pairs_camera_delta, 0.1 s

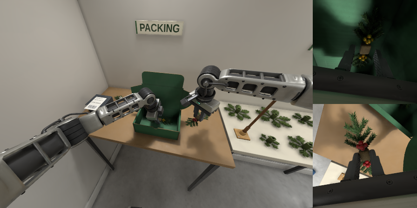R 197 59 488, 12 70 70, -56 -54 64, 21. L 15 85 611, 27 57 78, 21 -82 53, 40. Base. Head 3 42. Camera 499, 0 -74 -67

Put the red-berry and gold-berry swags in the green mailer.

R: grip=-3 | L: position x=-1 y=-12 z=-19 rotation rx=+0.1 ry=-0.1 rz=-0.1 | base forward=+0 left=+0 turn_left=+0.0
